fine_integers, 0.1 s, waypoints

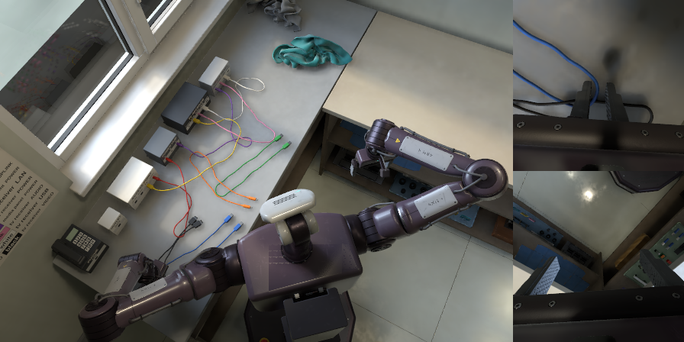R 329 -335 233, 0 0 -100, 0 100 0, 110. L 178 477 13, 0 -1 -100, -81 58 0, 19. Base. Camera -211 77 1561, 43 -2 -90, -23 -97 -8
32919,-33543,23339,-1,-31389,4,11000,17832,47707,1263,14330,-27887,58,1854,0,0,0

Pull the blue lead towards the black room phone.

32859,-33524,23363,-1,-31400,-4,11000,17825,47704,1371,14206,-27986,51,0,-31,-10,7
